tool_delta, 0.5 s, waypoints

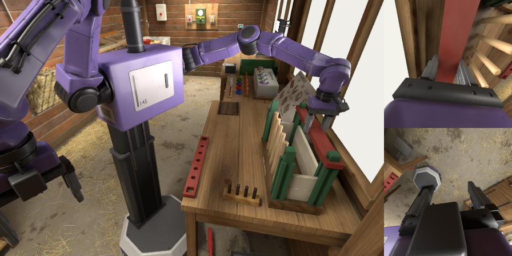R -262 310 223, 0 100 0, -64 0 -76, 94. L 450 408 634, 0 100 0, -98 0 20, 46. Base. Camera 638, -1 53 85, 100 2 0

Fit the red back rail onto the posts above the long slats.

R500500500 L500501507500500500492 B500500500
